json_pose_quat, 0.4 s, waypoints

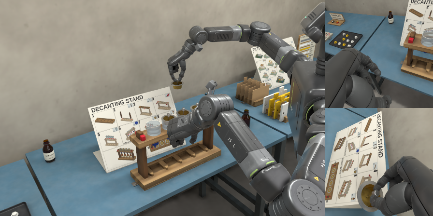R 547 -307 334, 0 0 -100, 95 31 0, 2, tips 15 34 124, 16 56 125, 6 46 62, -10 42 56, -22 41 51. L 440 232 348, 0 -42 -91, -100 0 0, 26, tips 15 -18 124, 15 -75 126, 6 -43 74, -10 -41 66, -22 -39 59. Base. Camera 303 1101 910, 20 -87 -45, -98 -20 -4
{"right": {"position": [0.547, -0.307, 0.334], "rotation": [0.001, 0.589, 0.808, 0.000], "gripper": 0.002, "thumb": [0.015, 0.034, 0.124], "index": [0.016, 0.056, 0.125], "middle": [0.006, 0.046, 0.062], "ring": [-0.010, 0.042, 0.056], "little": [-0.022, 0.041, 0.051]}, "left": {"position": [0.440, 0.232, 0.348], "rotation": [0.153, 0.689, -0.692, 0.154], "gripper": 0.026, "thumb": [0.015, -0.018, 0.124], "index": [0.015, -0.075, 0.126], "middle": [0.006, -0.043, 0.074], "ring": [-0.010, -0.041, 0.066], "little": [-0.022, -0.039, 0.059]}, "base": [0.000, 0.000, 0.000]}

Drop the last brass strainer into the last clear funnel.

{"right": {"position": [0.572, -0.155, 0.338], "rotation": [0.001, 0.488, 0.873, 0.001], "gripper": 0.000, "thumb": [0.016, 0.048, 0.119], "index": [0.018, 0.042, 0.120], "middle": [0.006, 0.045, 0.063], "little": [-0.021, 0.041, 0.051]}, "left": {"rotation": [0.153, 0.688, -0.692, 0.154], "index": [0.016, -0.075, 0.125], "middle": [0.006, -0.044, 0.074], "ring": [-0.010, -0.041, 0.065], "little": [-0.021, -0.039, 0.059]}}
